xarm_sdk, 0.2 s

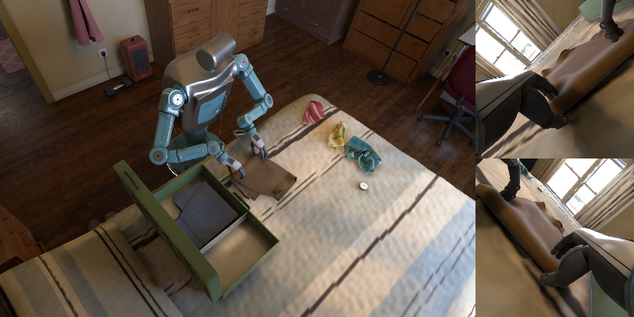R 548 -151 23, 24 8 -97, 93 28 25, 47, tips 15 16 124, 21 78 125, 4 78 125. L 535 44 23, 26 0 -97, -97 0 -26, 48, tips 15 -15 124, 21 -78 126, 4 -79 125. Base. Camera 1154 -902 1409, -39 48 -79, 71 70 7
right.set_servo_cartesian([548.0, -151.0, 22.7, 165.5, -0.3, 107.0])
right.set_gripper_position(418)
right.move_thumb(15.3, 15.7, 124.3)
right.move_index(20.8, 78.0, 125.3)
right.move_middle(3.9, 77.9, 124.9)
left.set_servo_cartesian([535.0, 44.4, 23.1, -164.9, 0.0, -90.0])
left.set_gripper_position(427)
left.move_thumb(15.1, -15.3, 124.2)
left.move_index(21.2, -78.4, 125.6)
left.move_middle(3.8, -78.5, 125.3)
base.move(0.0, 0.0, 0.0)

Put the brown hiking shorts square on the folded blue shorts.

right.set_servo_cartesian([548.5, -151.4, 19.9, 165.4, -0.3, 107.0])
right.set_gripper_position(331)
right.move_thumb(15.3, 20.7, 124.3)
right.move_index(20.8, 73.0, 125.3)
right.move_middle(3.9, 72.9, 124.9)
left.set_servo_cartesian([535.5, 44.8, 21.3, -164.9, 0.1, -90.0])
left.set_gripper_position(336)
left.move_thumb(15.1, -20.3, 124.2)
left.move_index(21.2, -72.4, 125.6)
left.move_middle(3.8, -73.5, 125.3)
base.move(0.0, 0.1, 0.0)
